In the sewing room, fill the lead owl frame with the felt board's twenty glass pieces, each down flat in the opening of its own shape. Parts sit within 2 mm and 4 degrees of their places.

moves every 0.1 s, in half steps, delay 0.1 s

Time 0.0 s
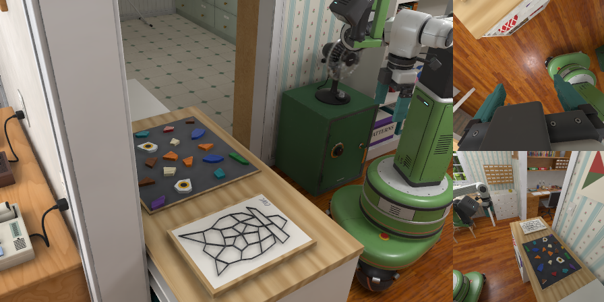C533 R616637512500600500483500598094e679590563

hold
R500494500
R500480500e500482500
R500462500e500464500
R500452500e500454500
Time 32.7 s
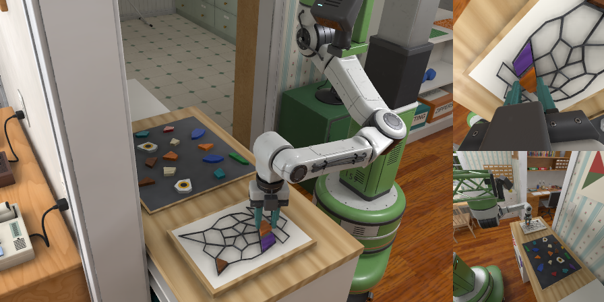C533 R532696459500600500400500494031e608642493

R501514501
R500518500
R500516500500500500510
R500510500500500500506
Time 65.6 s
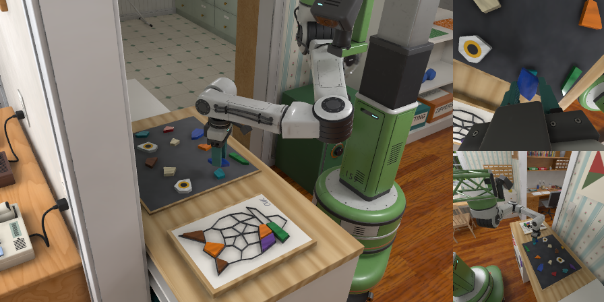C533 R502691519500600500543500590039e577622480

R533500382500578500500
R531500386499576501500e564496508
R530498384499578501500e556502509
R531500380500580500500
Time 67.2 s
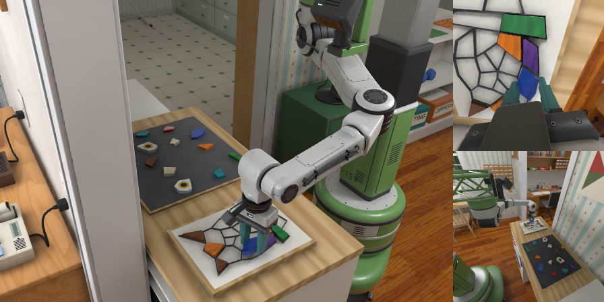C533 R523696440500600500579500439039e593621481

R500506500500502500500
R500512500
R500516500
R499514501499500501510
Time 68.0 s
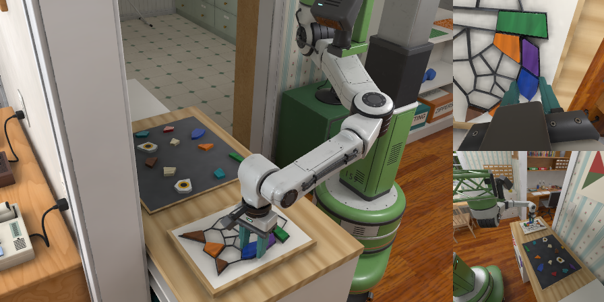C533 R523699440500600500578500438045e593623482

hold
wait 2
R500488500e500488497
R499476501500500500514e503482497
R491468511500492500500e503480497
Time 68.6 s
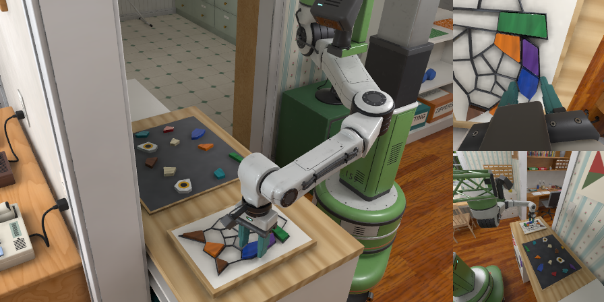C533 R523697440500600500578500438045e593621481

R481466524500482500500
R463472545500468500500
R445482567500452500500
R430492585500438500500e466500494
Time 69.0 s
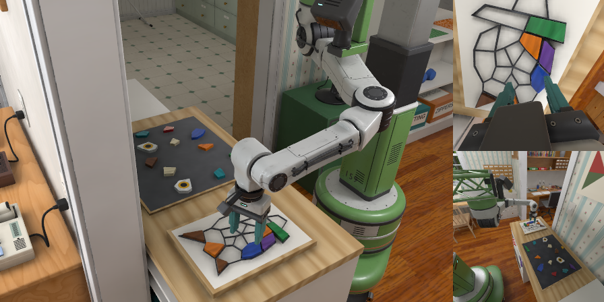C533 R516691450500600500590500457059e591619481

R421496597500430500500e458502494
R419498601500426500500e444506494
R418500602500426500500e438512496
R419500601501426501500e429516499
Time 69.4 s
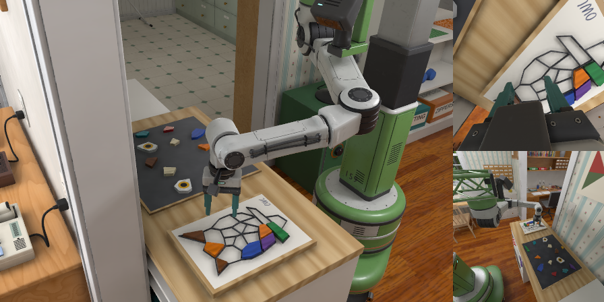C533 R499691470500600499600500509059e580620479

R418500602501426501500e424518502
R418498602500426500500e416518506
R419500601501426499500e412516510
R418500599501426501500
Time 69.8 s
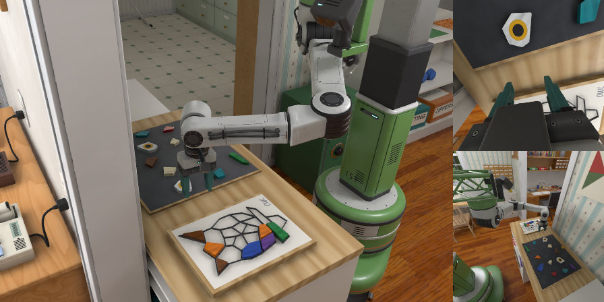C533 R481691492500600500581500559059e563624481

R418498599500424500500
R418498602500424500500
R418500602500426500500e401514535
R419502601500426500500e403510541
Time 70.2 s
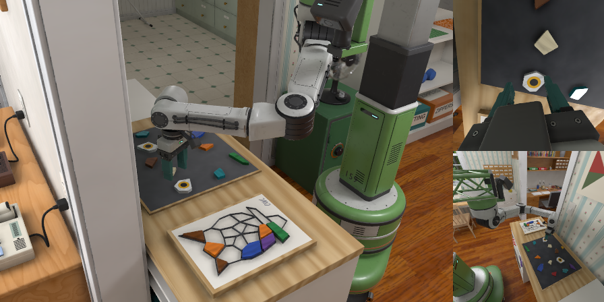C533 R464691513500600500538500592059e542628487

R419502598501428501500e403512550
R428508590501434501500
R438516577500442500500
R457524556499458501500
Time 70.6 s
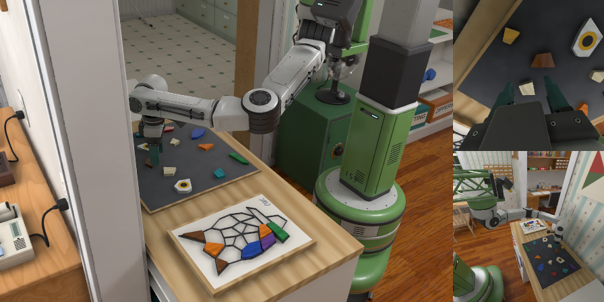C533 R450692530500600500496500600059e527630495

R473526535499474501500
R488516514
R496506504
R499500499501500501500
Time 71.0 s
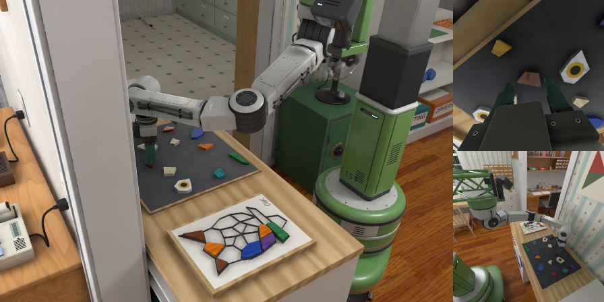C533 R445697537500600500479500598059e519634502

hold
R501500499
R501512499
R500524500
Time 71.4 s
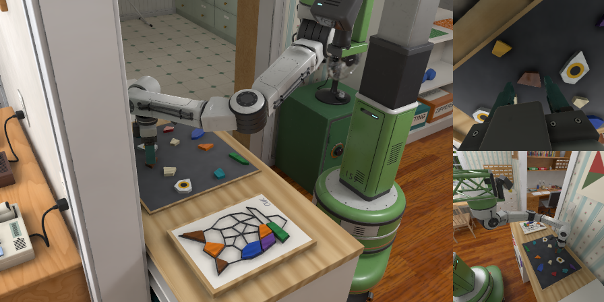C533 R445697537500600500479500598059e519634502

R501526501
R501520501
R500510500e499496499
Re499494499
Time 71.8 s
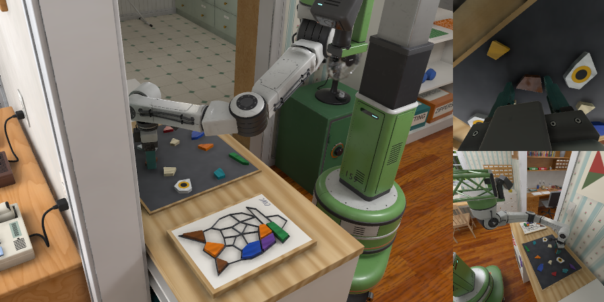C533 R445702537500600500479500598059e519636502

hold
R501500501500500500485
hold
hold
hold
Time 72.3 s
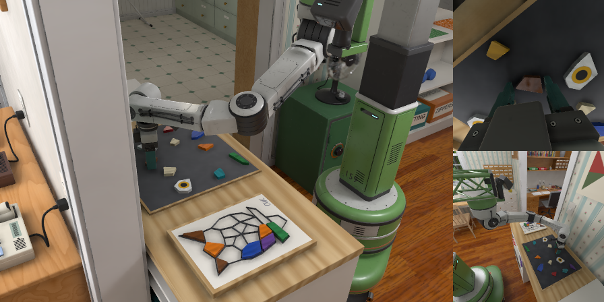C533 R445702537500600500479500598058e519636502

hold
hold
hold
R500500500500500500493
R500500500500500500504
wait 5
R500486500
R501472499
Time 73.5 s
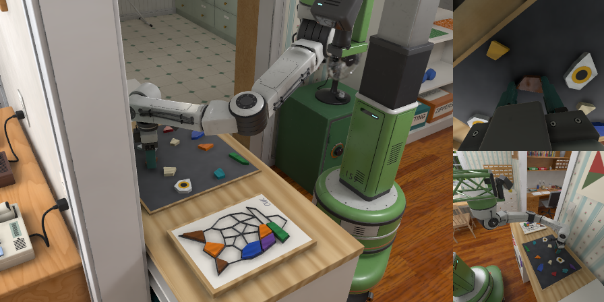C533 R445702537500600500479500598048e519636502

R511458492500506500500
R523452483500516500500
R544460468500530500500
R567474454499544499500e564480451
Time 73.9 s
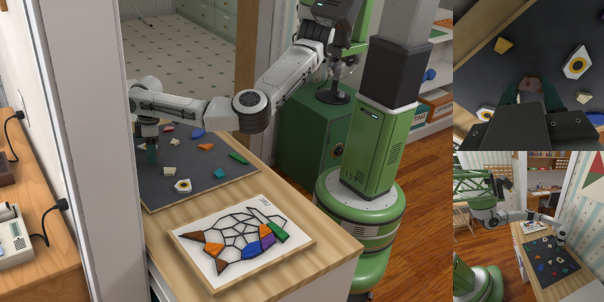C533 R448693534499600500487500599048e524632497

R586488442500558500500e586482445
R594494433501566499500e598486446
R601498429500568497500e607488452
R601500429499568499500e611484459
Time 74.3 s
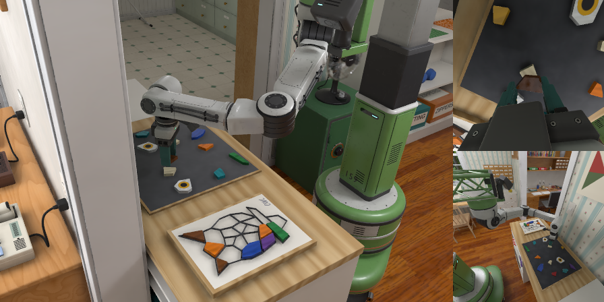C533 R466691521499600500530500595048e545629486

R601500429500568500500e614482468
R600500431501568499500e615480475
R601498429500568497500e613478482
R600498431499570499500e615474489
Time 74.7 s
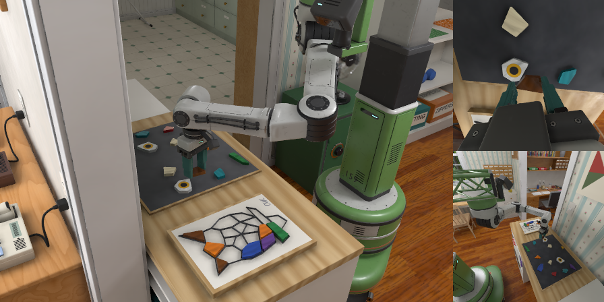C533 R488691506500600500572500569048e569624480

R600500431500570500500e615474497
R600500431500568500500e612474506
R600500428500568500500
R599498429500570500500e607498524
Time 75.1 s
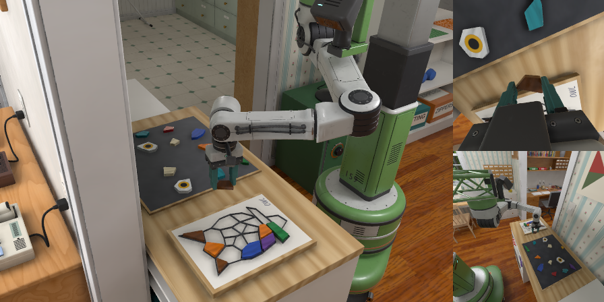C533 R509691492499600500597501525048e593619481

R601500429499570499500e603506531
R598502432499568499500e589494531
R590506438500562500500e576484529
R576512446500552500500
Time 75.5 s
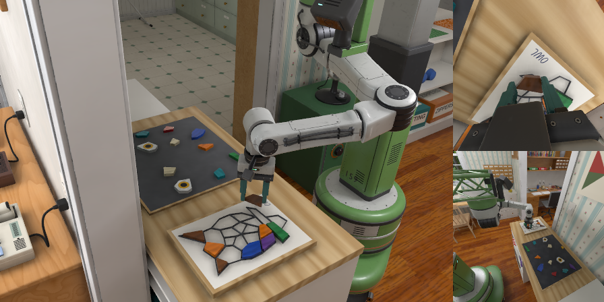C533 R530691477500600500597500476048e613618488

R554520461499538499500
R533522476499524499500
R516514490500512500500
hold
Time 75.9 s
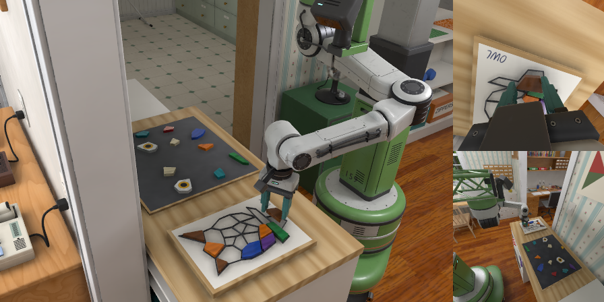C533 R541696469500600500588500453048e619619491

hold
hold
R500506500
R499512499
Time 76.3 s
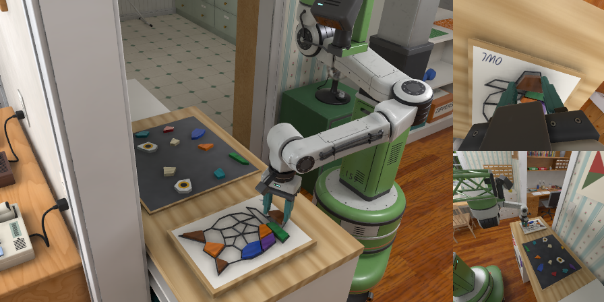C533 R541696469500600500588500452048e619619491

R499516499
R500514500500500500510
R500508500500500500506
R500504500
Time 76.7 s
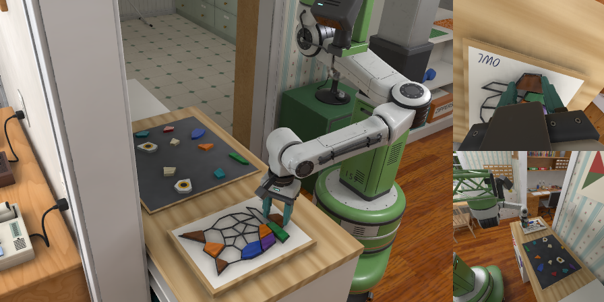C533 R541699469500600500588500452048e618621491

hold
hold
hold
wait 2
R500488500
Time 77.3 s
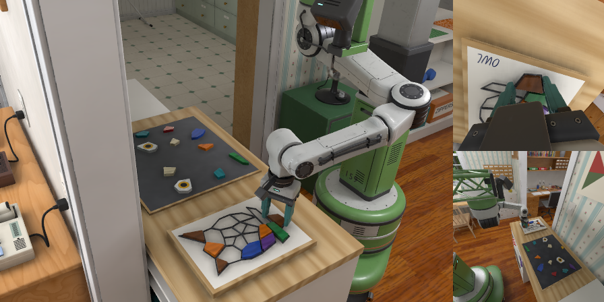C533 R541699469500600500588500452054e618621491

R500476503500500500475
R497468514500494500500
R491466528500488500500
R482472554500476500500e496486496
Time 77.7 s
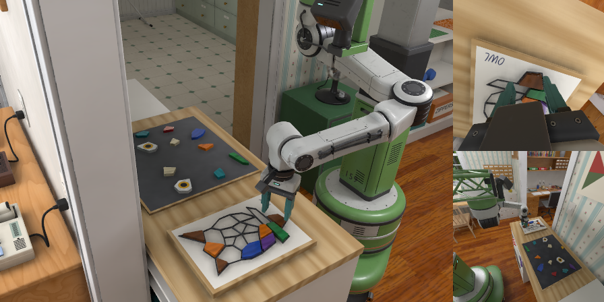C533 R540693472500600500590500456047e619618491

R476482579500464500500
R468492601500454500500
R463496614501450499500
R463498620501446499500
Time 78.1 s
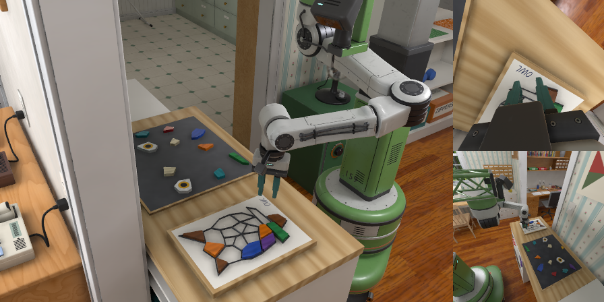C533 R533691492500600500599500485029e615620489

R463500620500446500500
R463500620500446500500
R463500620500444500500
R463500620501444501500
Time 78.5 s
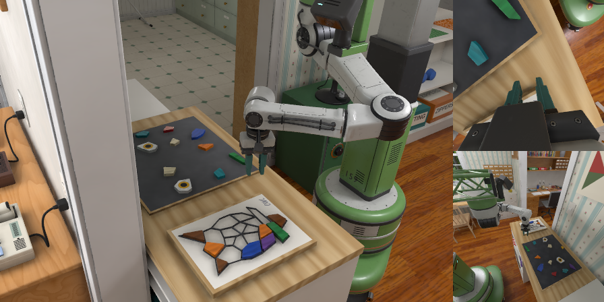C533 R526691518500600499597500525029e602631486

R463502617501446501500
R467508607501450499500e390544496
R472516594501458499500e394524494
R481524566500470500500e426526505
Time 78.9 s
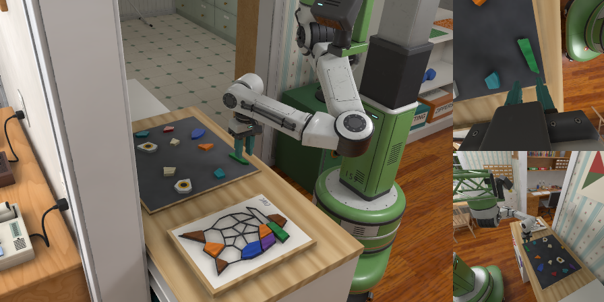C533 R519692538500600500584500555029e586640486

R487526541500480500500e462532512
R494518520
hold
hold
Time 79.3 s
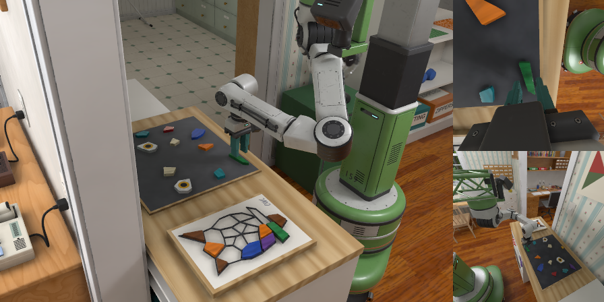C533 R517697546500600500576500565029e574645487

hold
hold
R500512497
R500526497
R500528500
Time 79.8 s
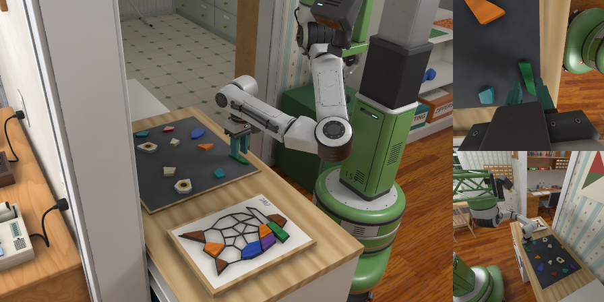C533 R517699546500600500576500564029e576646488

R499520501500498500500
R501510501
hold
R500500500
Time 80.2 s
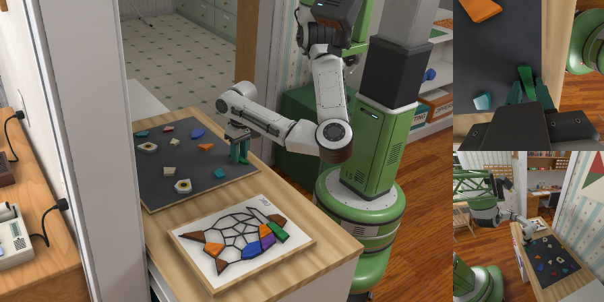C533 R517702546500600500576500565029e576647488

R499500499501500501485
hold
R500498500500500500500
hold
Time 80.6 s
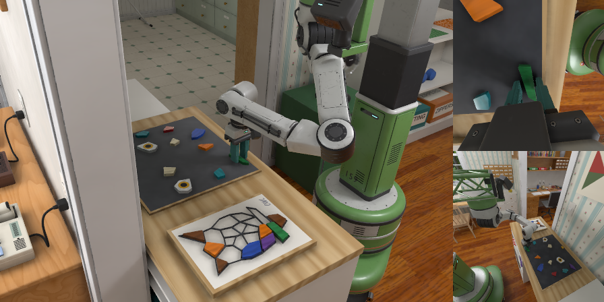C533 R517702546500600500576500565026e577647488

hold
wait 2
R501500501500500500494
hold
hold
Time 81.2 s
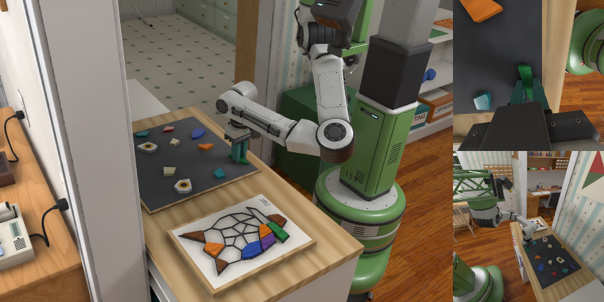C533 R517702546500600500576500565018e577647488

R500500500
R500498500
R500486500
R499472499
R503460492500490500500
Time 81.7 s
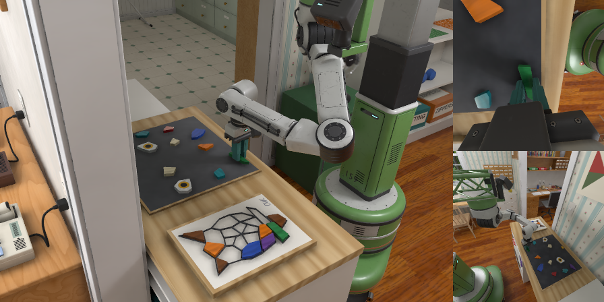C533 R517700546500600500576500565018e576647488

R504454482500476500500e504466485
R508460462500454500500e524458482
R509474444500434500500e550476494
R512488429500414500500e573502509
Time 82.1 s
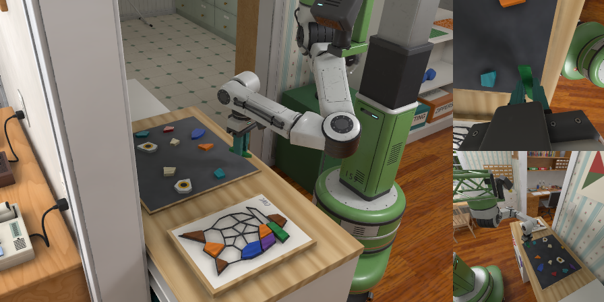C533 R518692538500600500552500586018e582640485

R515496421500404500500e573486507
R515500415500398500500e571482507
R515500415500398500500
R514498417500398500500
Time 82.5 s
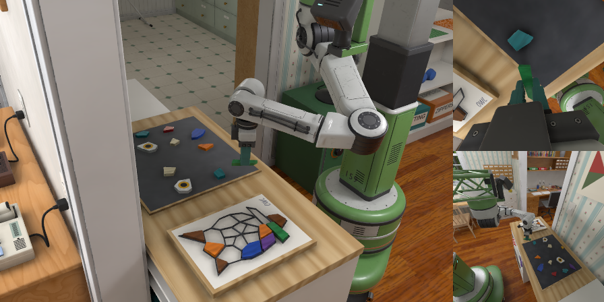C533 R521691520500600500481500598018e597639488

R515498415500400500500e546512522
R515500415499400499500e541488508
R515500415499398499500e532490508
R514500417500398500500e528508515
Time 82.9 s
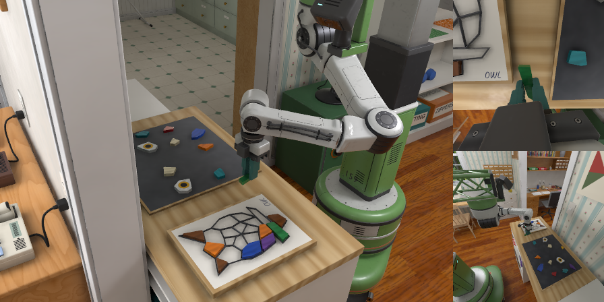C533 R525691502500600500419500559018e606639491

R514500417499398501500e521520519
R515500415497398500500e514520514
R515502418500400500500e510502504
R514506425500408500500e509488497
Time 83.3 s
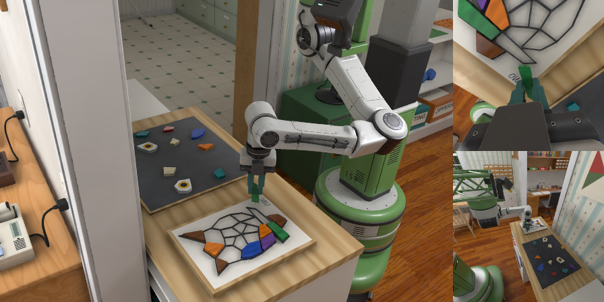C533 R528692485500600501401500487018e609642494

R512512435499422499500e503496500
R509520455499444499500e500510506
R505520473499466501500e498514507
R502512487499484501500
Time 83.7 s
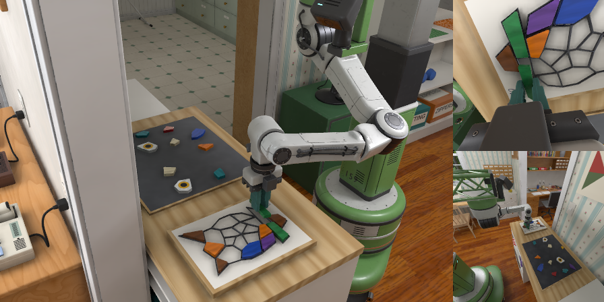C533 R530695475500600500414501448018e609642494

hold
hold
hold
R500506500
R500514500
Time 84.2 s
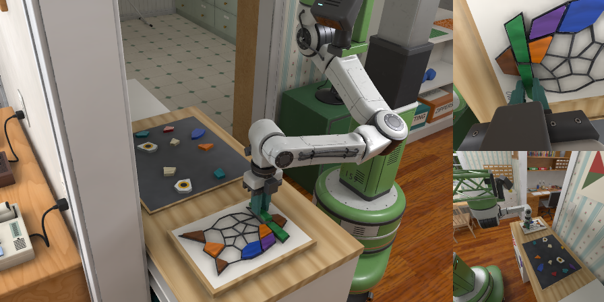C533 R530696474500600500417500445018e609644495

R500516503
R500514503500500500510
R500508500500500500506
R500504500
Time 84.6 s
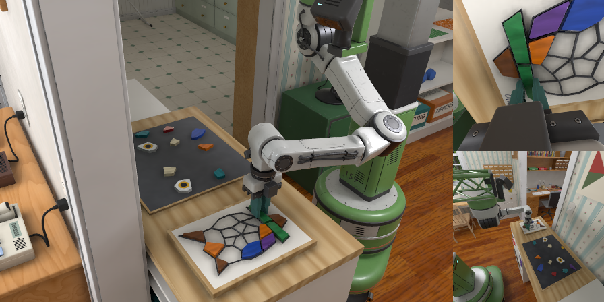C533 R530699474500600500417500445018e609645495

R500500500
hold
hold
hold
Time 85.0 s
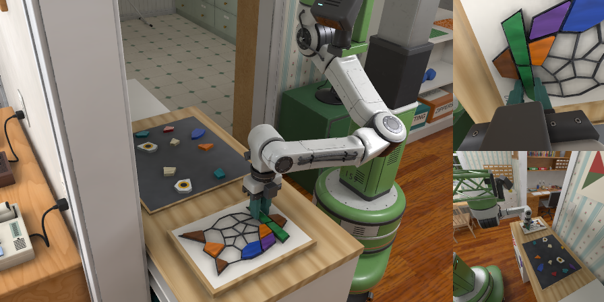C533 R530699474500600500417500445024e609645495

hold
R500488500
R500476503500502500514
R493468513500506500500
R483466525500510500500
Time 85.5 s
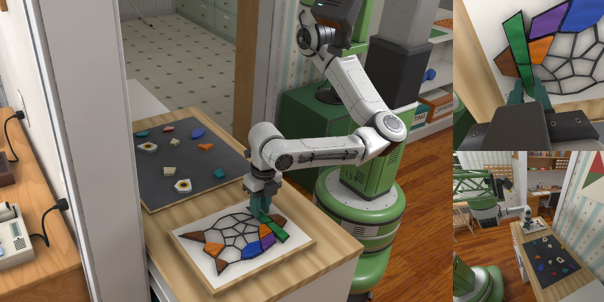C533 R530696474500600500416500446024e609644494

R467472549500520500500e478486483
R452482574500530500500e465492481
R438492594500540500500e445502481
R431496607500546500500e430506479
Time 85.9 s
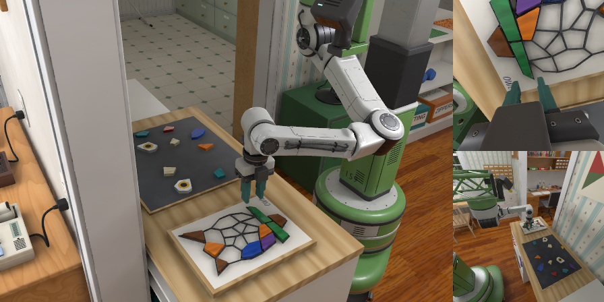C533 R523691484500600500409500458038e605642492

R428500612500548500500e417482469
R428500612500548500500e404472468
R429498611500546500500e393486479
R428500612501546499500e386504491
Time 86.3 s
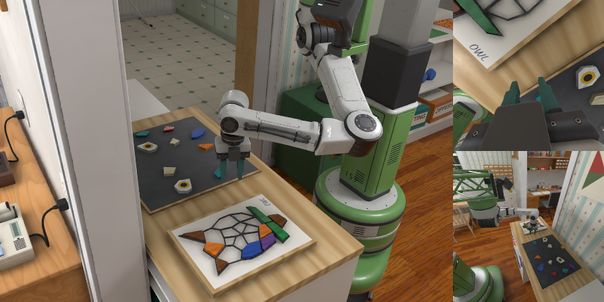C533 R506691510500600499400500495038e581639485

R428500612503548500500e377504503
R426500611501548501500e374500511
R426498611500546500500e370500521
R426498611500546500500e368496531
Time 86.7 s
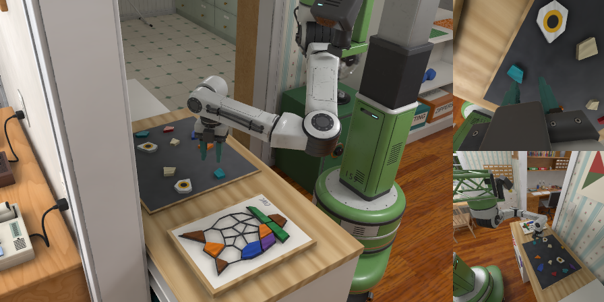C533 R492691531500600500403500526038e561640486

R428500612501548501500
R429500611501548501500
R428500612501548501500e380494563
R428498612501546501500e385482568
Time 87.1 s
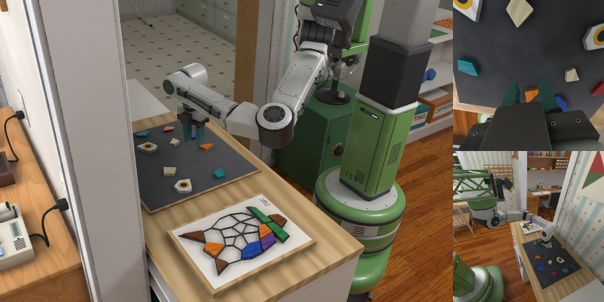C533 R475691557501600500421500561038e527639498

R428498612500546503500
R429502608499546501500
R434510598500542500500
R442516584501536501500e437494576
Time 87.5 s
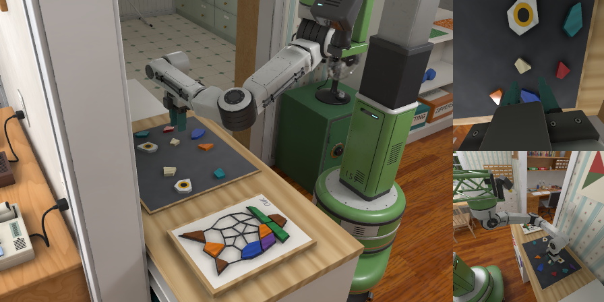C533 R462691578500600500442501582038e510636511

R460522559501526501500e460496553
R475526535500516503500
R488518514
R496506504501502501500
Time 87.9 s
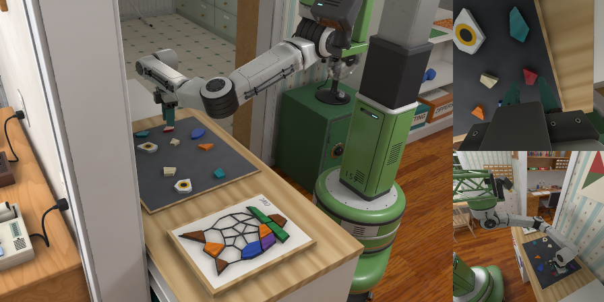C533 R453696592500600500460500592038e500636524

hold
R501500499500500500500
hold
hold
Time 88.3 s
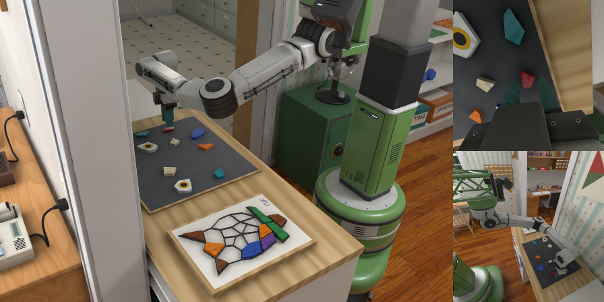C533 R452697593500600500461500592038e499636525

hold
R500500497
hold
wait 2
R500512503
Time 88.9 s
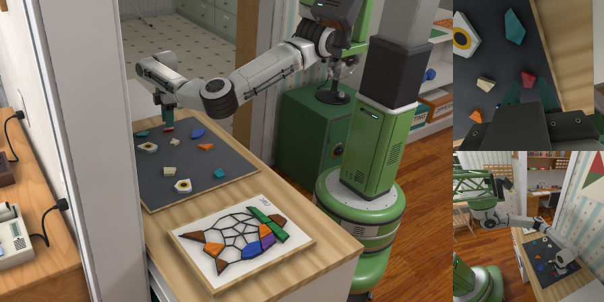C533 R452697592500600500461500592038e500636524

R500524503
R501526501
R500520500
R500512500
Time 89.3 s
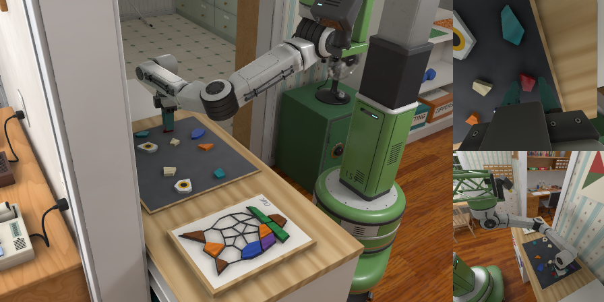C533 R452701592500600500461500592038e500639525

hold
hold
R500498500500500500485
hold
hold
